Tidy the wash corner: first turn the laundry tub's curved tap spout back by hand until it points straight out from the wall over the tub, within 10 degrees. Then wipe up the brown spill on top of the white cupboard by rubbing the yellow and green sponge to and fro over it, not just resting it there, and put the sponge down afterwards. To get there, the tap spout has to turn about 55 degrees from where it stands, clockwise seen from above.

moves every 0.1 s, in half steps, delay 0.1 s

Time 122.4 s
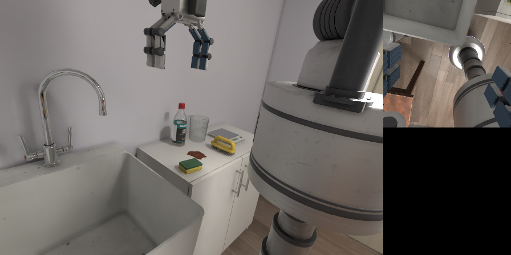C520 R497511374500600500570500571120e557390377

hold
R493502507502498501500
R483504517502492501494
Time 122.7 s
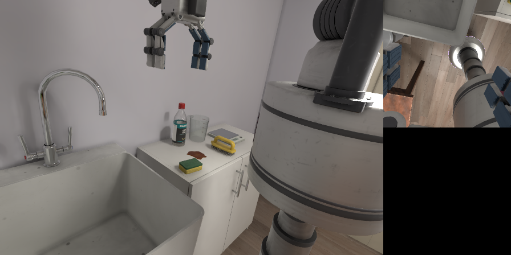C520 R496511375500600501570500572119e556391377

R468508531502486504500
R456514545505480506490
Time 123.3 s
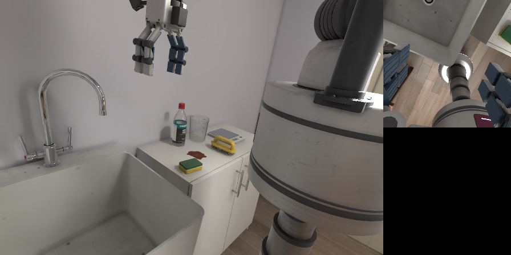C520 R481515390492600504549500587101e546396382

R426520573506466512500
R428520574505464513491
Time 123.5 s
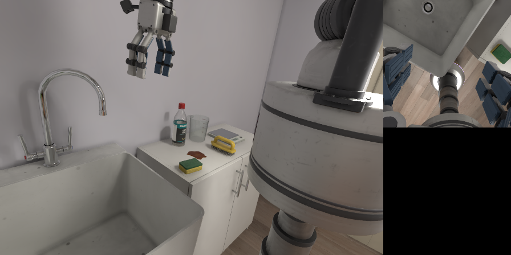C520 R473517398488599505538500592095e541398386

R427520575505464513500
R425520574505466513491
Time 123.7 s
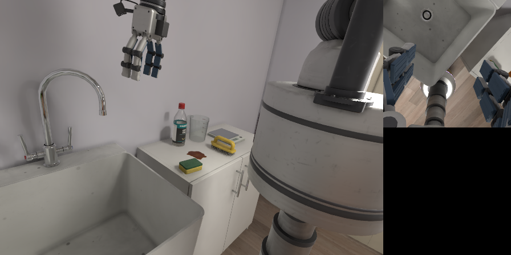C520 R466520405483598504526501597089e537402390

R425520574502466514500
R425520574502466514491
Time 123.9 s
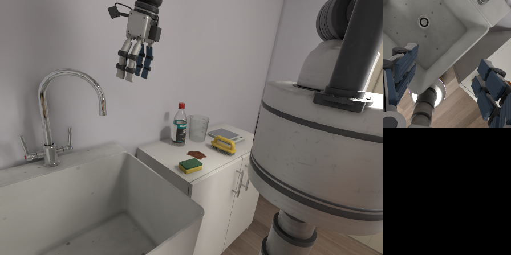C520 R458522413478598503514500599083e533406394

R426520573502466514500
R426520573502466514494
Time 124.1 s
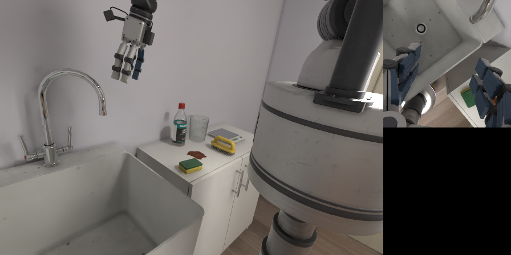C520 R451524421474596500502500600078e529411399

R434518566500470514500
R442514557499474512497
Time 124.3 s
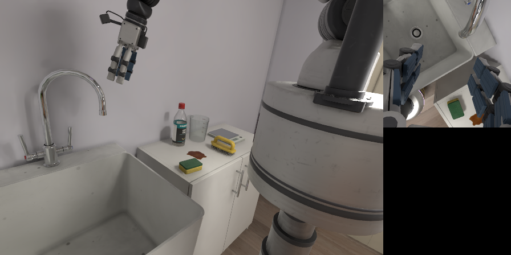C520 R444526428470595497491500600074e525416404

R455510542499482509500
R466508530499490504500
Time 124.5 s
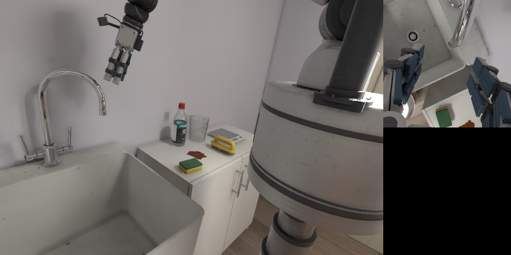C520 R439527433467594494483500599072e523421408

R481506516500496503500
R493502507
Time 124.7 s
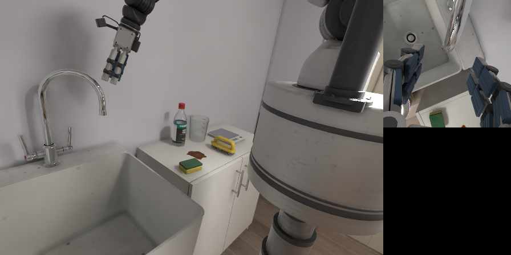C520 R437528435467594493481500598072e521424409

hold
hold
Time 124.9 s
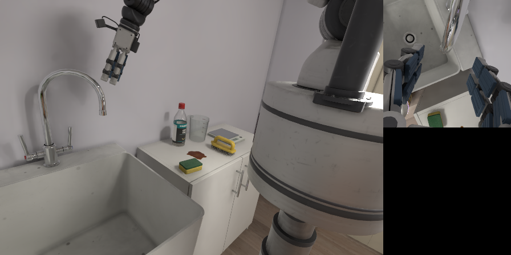C520 R437528435466594494481500598072e521424410

hold
R491510496500500500495
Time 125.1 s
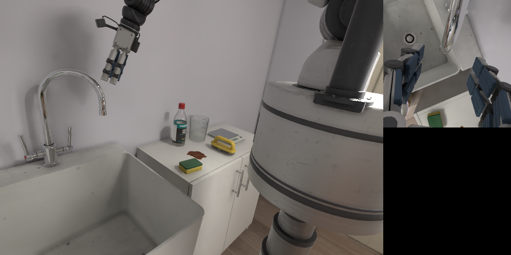C520 R437528435466594494481500598072e521424410

R482524494500500500485
R473540490
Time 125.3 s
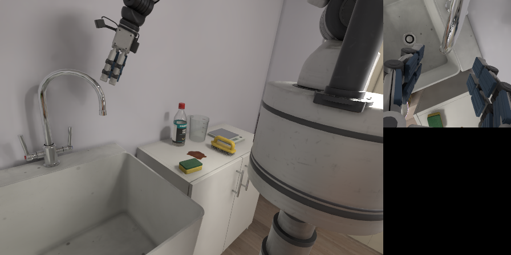C520 R435530434466594494481500598068e520426410

R465550490500500500480
R463552491
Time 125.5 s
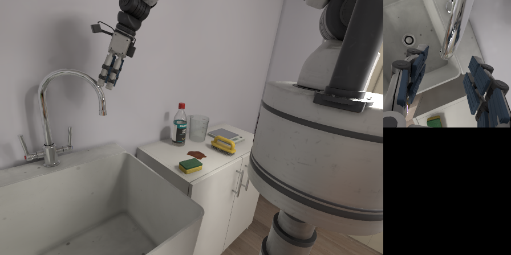C520 R432535433467594494481500598052e517430410

R464550492500500500492
R473538493
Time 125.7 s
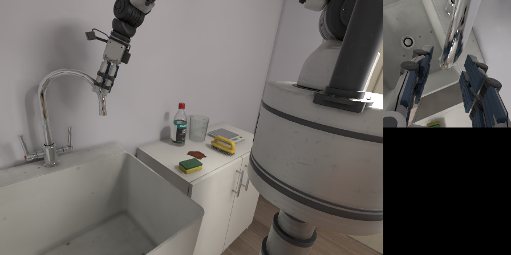C520 R427541432467594493481500598044e514436410

R481526496
R490512497
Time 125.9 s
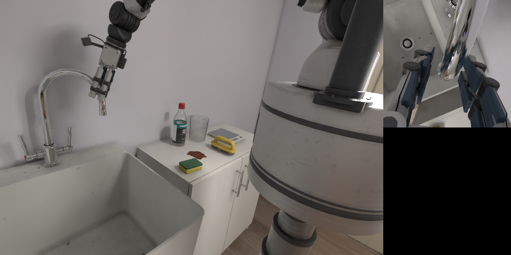C520 R426543432467594494481500598044e512440410

hold
R500500500
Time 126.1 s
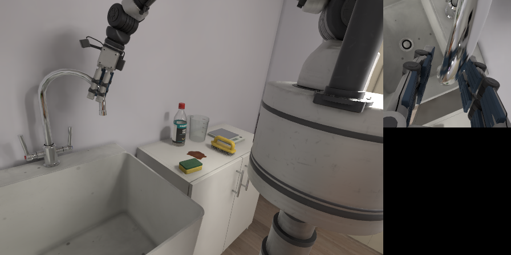C520 R425543432467594494481500598044e512440409

R500500500500500500468
hold
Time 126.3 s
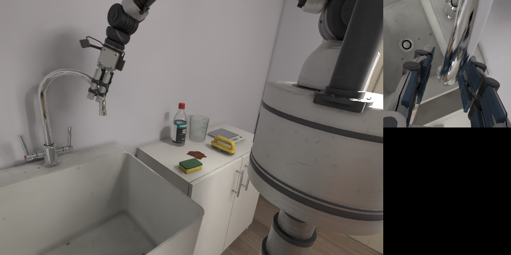C520 R425543432467594494481500598044e512440409

hold
hold
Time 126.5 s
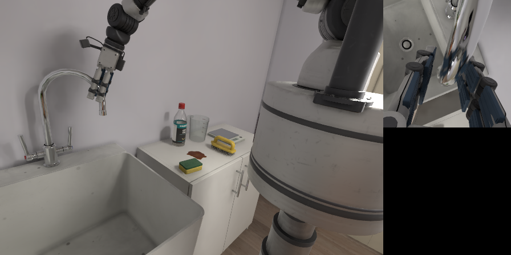C520 R425543432467594494481500598028e512440409

hold
hold
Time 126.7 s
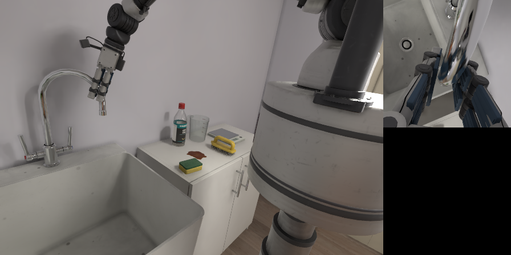C520 R425543432467594494481500598023e512440409

hold
hold
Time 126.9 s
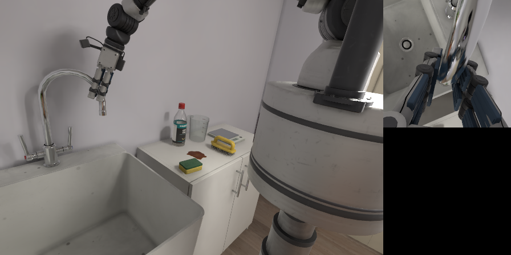C520 R425543432467594494481500598022e512440409

hold
hold
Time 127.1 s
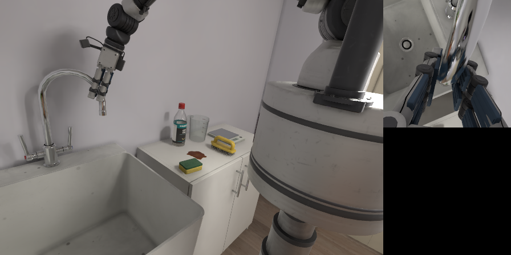C520 R425543432467594494481500598022e512440409

R502500494500506500500
R502500487500510500500
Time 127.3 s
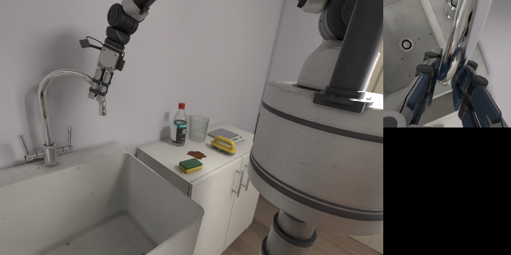C520 R425543431467594494482500598022e512440409

R505500476500516500500
R503500468500520500500
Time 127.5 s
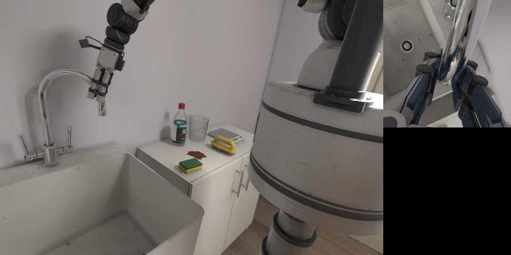C520 R426543429466594496488500599022e512438407

R503500458500526500500
R502500452500528500500
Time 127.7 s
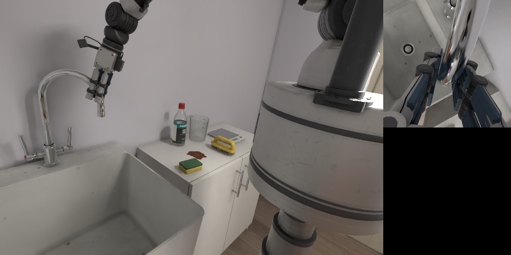C520 R426543425466594499497500600022e512436404

R498500447500530500500
R495500445500532500500
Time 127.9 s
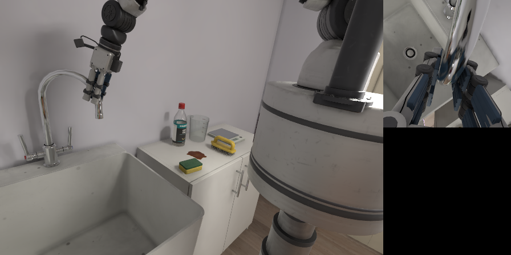C520 R426543420466594504509499600022e511434400

R491500444499534502500
R488500445497534500500
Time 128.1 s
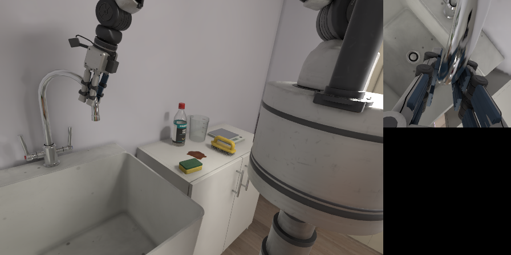C520 R425543413467594509524499597022e510433395

R484500447497534500500
R481500447498534499500
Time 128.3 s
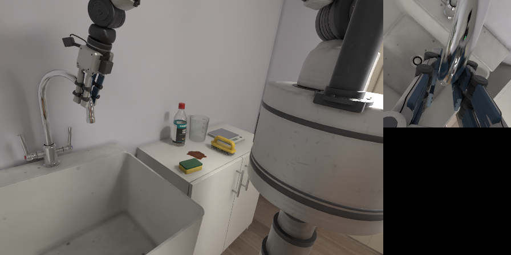C520 R423543409468594512533499594022e509434391

R477500449499534502500
R474500450499534502500
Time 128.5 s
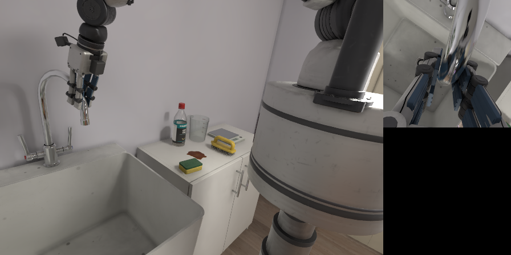C520 R421543403470594517548499588022e508436387

R474500454499532502500
R473500459499530502500
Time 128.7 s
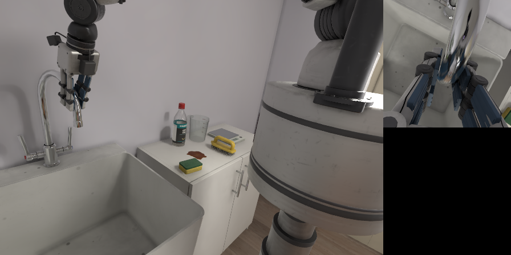C520 R419543399472594520556499583022e506439383

R476500465499524502500
R478500472499520502500
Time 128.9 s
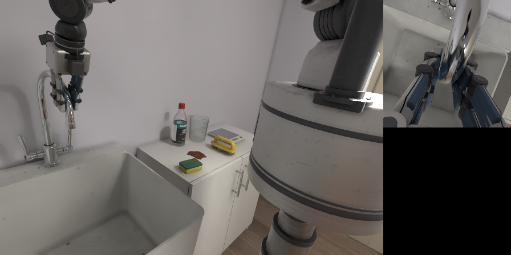C520 R416543396474594523564499577022e504443380

R484500481497514500500
R489500487497510500500
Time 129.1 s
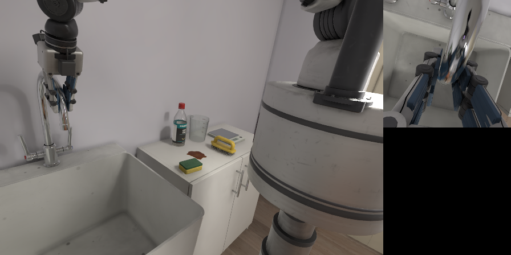C520 R414543394475594524569499573022e503446378

R495500494
R498500496
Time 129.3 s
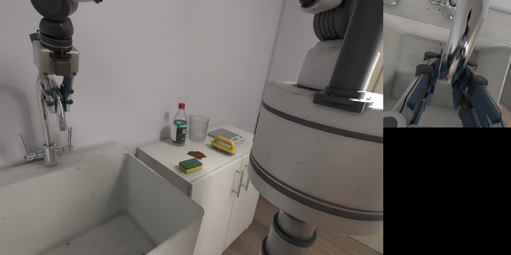C520 R414543393476594524570499571022e503447378

hold
hold
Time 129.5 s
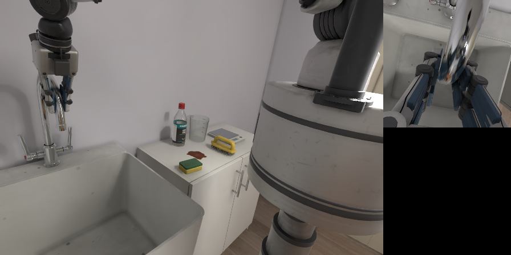C520 R414543393476594524570499571022e503447378

R500500497499498502519
hold
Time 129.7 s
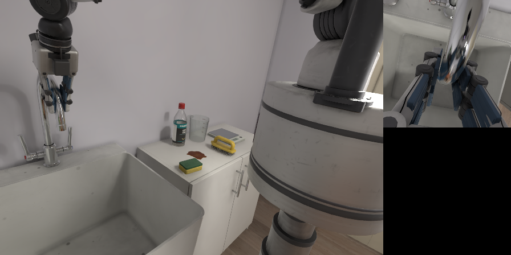C520 R413543393476594524570499571023e503447378

hold
hold
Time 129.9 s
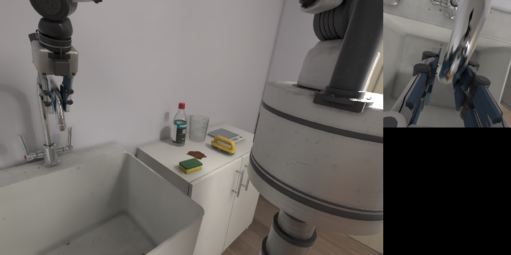C520 R413543392475594524570500572034e503447378

R500500503
hold
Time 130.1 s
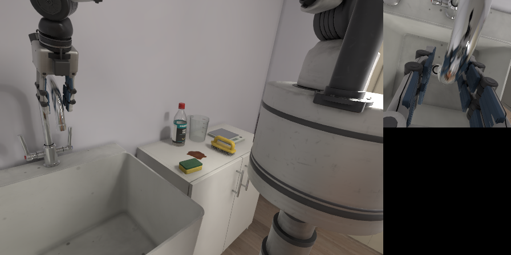C520 R413543393475594524570500572042e503447378

hold
hold
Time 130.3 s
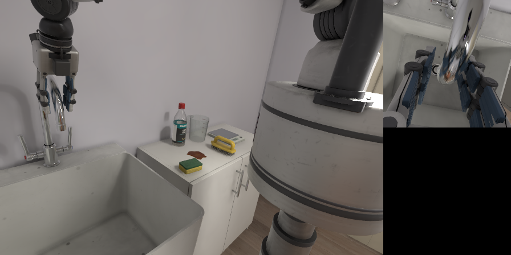C520 R413543393475594524569500572042e503447378

R514498488500500500505
R530498472500500500514
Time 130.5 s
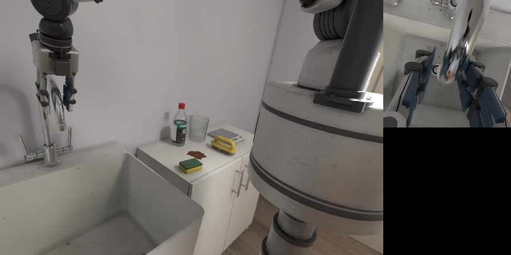C520 R414543392475594524570500572042e503446378

R552496448
R569496441500502497517
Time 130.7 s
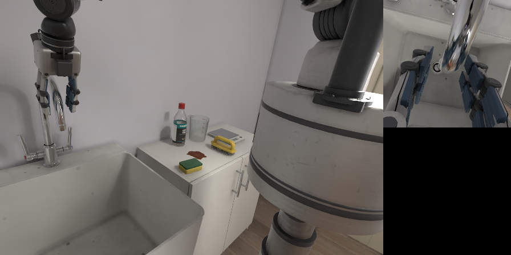C520 R419543388475594524570500572055e505441375

R584504454496510495500
R590516483491520491514
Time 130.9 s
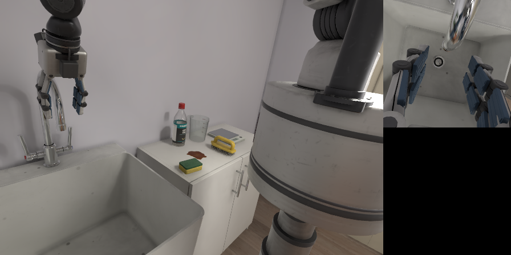C520 R427543382477594523571500570065e508434372

R584528520490530490500
R572532547490536490515
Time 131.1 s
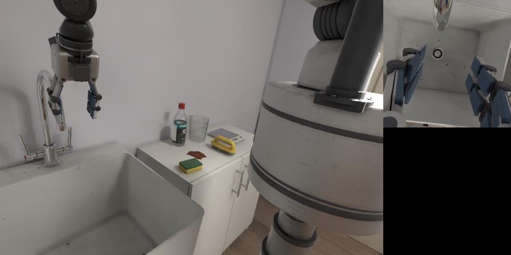C520 R436545383481596522578500563074e510431373

R566536562489540492500
R562536564489538492514
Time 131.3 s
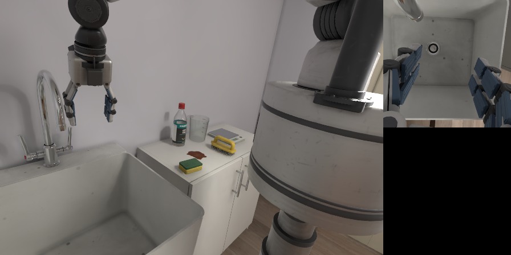C520 R443549389487597521586501552083e510430377

R563538567487538494500
R562538564487538494500
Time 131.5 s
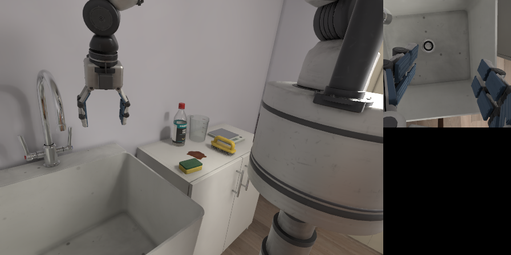C520 R449553395492598518592501540091e511430382

R562536564489538495500
R561534563488538496500
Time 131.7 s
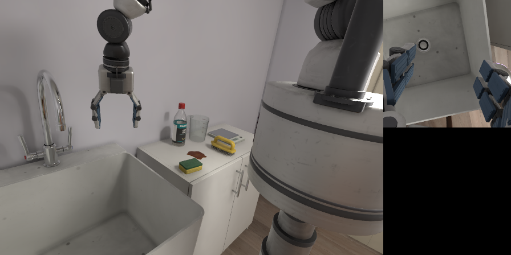C520 R456557402496599514596500527091e511430387

R562536564487538498500
R562536564487538498500
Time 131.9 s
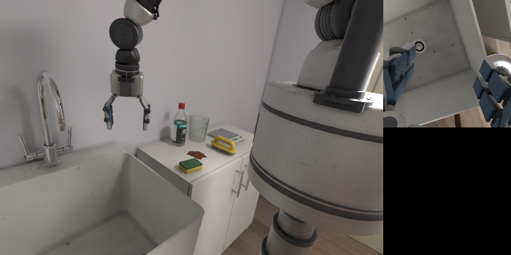C520 R462560408498599510599501513091e512431393

R562536564487538498500
R561534563488538499500
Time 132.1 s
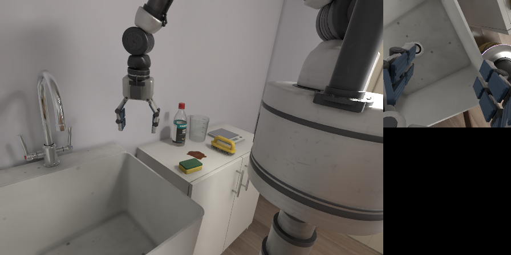C520 R470565416500600504600500496091e512431399

R562536564490540500500
R561536566494538501500
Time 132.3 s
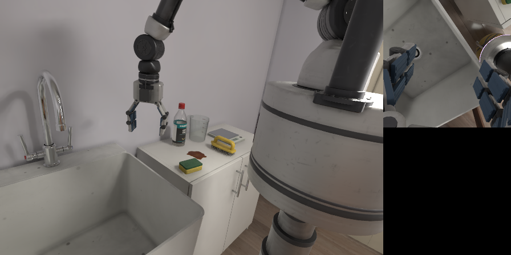C520 R476569423500600501598500482091e514433406

R564538568497540500500
R564536568500540500500
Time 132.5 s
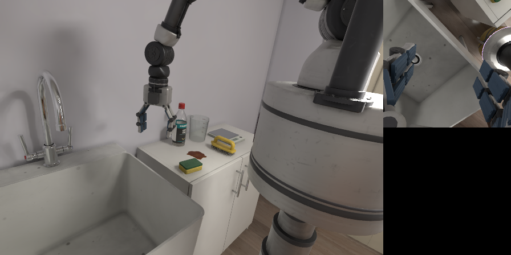C520 R483573430500600500595500468091e516434412

R564538565500540500500
R564540565501540498500
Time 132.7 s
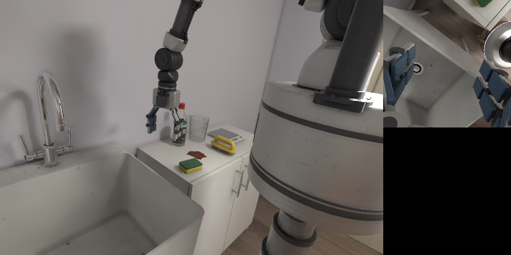C520 R488575435499600500591501458091e518436418

R562546564501540498500
R560550565500540500500
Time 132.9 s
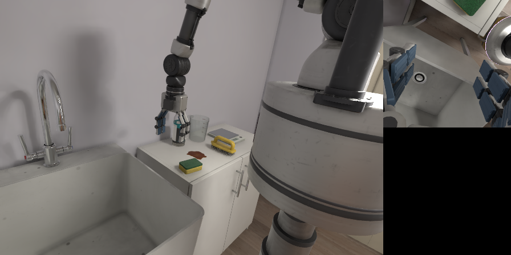C520 R494580441500600500584500446091e520439424

R557556561500540500500
R554560558501540498500
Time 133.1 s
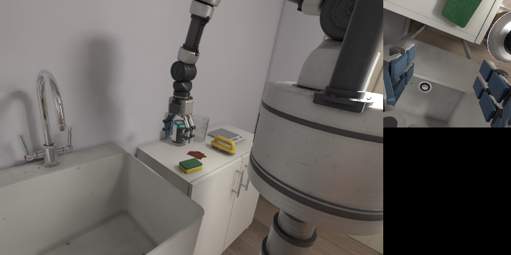C520 R501586448500600499575500434091e523444431

R547560551501538498500
R540558543502532501500
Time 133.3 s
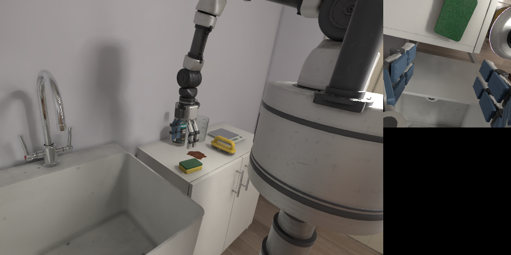C520 R506592453500600499565499424091e525450436

R533548533502520501500
R524536522
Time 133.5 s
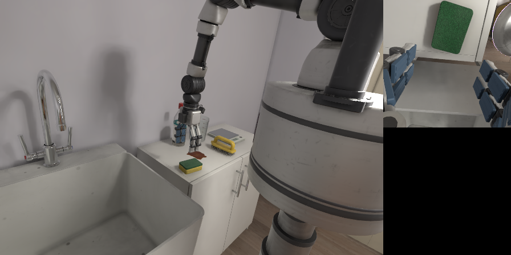C520 R509597457500600500559500419091e527455440

R511518513501502498500
hold
